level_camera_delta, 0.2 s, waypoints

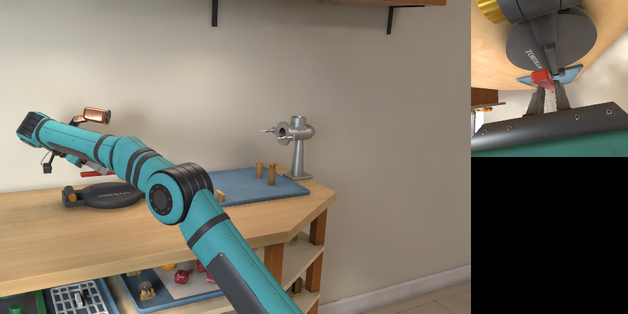R -387 425 1393, 71 60 36, -45 0 89, 19. Camera 530, 1 26 97, 100 -4 0

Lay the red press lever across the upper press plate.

R500501515501500499481
